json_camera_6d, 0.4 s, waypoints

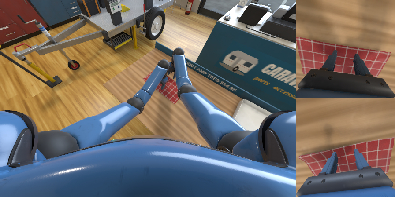R 210 -208 880, 0 47 88, 71 62 -33, 52. L 98 -106 827, 0 47 88, -71 -62 32, 52. Base. Head 0 62. Camera 744, 0 -47 -88
{"right": {"position": [0.210, -0.208, 0.880], "rotation": [0.703, -0.629, 0.332, 0.711, 0.620, -0.330], "gripper": 0.052}, "left": {"position": [0.098, -0.106, 0.827], "rotation": [-0.700, 0.630, -0.336, -0.714, -0.621, 0.324], "gripper": 0.052}, "base": [0.000, 0.000, 0.000], "head": [0.001, 1.083]}

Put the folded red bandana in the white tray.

{"right": {"position": [0.201, -0.185, 0.924], "rotation": [0.689, -0.640, 0.340, 0.725, 0.607, -0.325], "gripper": 0.052}, "left": {"position": [0.093, -0.084, 0.870], "rotation": [-0.685, 0.645, -0.340, -0.729, -0.604, 0.322], "gripper": 0.052}, "base": [0.000, 0.000, 0.001], "head": [0.000, 1.082]}
